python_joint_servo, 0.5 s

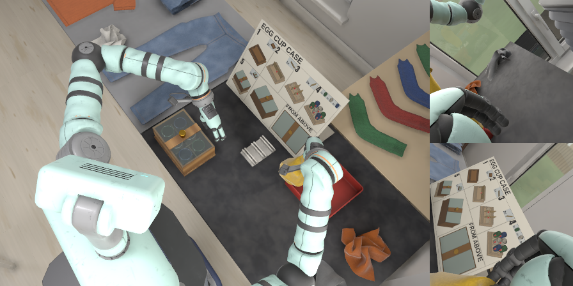R joints 61 18 -17 96 78 -115 44, 559 -39 301, 7 4 -100, 76 65 8, 0, tips 12 34 104, 18 46 105, 4 47 105. L joints 57 80 -55 115 132 -65 -32, 411 210 212, 0 -4 -100, -6 100 -4, 43, tips 13 -12 105, 18 -67 105, 4 -67 105. Torso joints 265. Base. Camera 122 -228 1228, 24 36 -90, 82 -57 0
right.servo_j([1.061, 0.319, -0.300, 1.670, 1.368, -2.000, 0.769])
right.gripper.move(0.000)
right.move_thumb(0.012, 0.034, 0.104)
right.move_index(0.018, 0.046, 0.105)
right.move_middle(0.004, 0.047, 0.105)
left.servo_j([1.000, 1.389, -0.965, 1.999, 2.309, -1.127, -0.553])
left.gripper.move(0.043)
left.move_thumb(0.013, -0.012, 0.105)
left.move_index(0.018, -0.067, 0.105)
left.move_middle(0.004, -0.067, 0.105)
torso.move(0.265)
base.move(0.000, 0.000, 0.000)

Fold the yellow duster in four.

right.servo_j([1.060, 0.303, -0.331, 1.710, 1.545, -2.027, 0.650])
right.move_thumb(0.015, 0.051, 0.097)
right.move_index(0.017, 0.034, 0.100)
right.move_middle(0.004, 0.041, 0.102)
left.move_thumb(0.013, -0.011, 0.105)
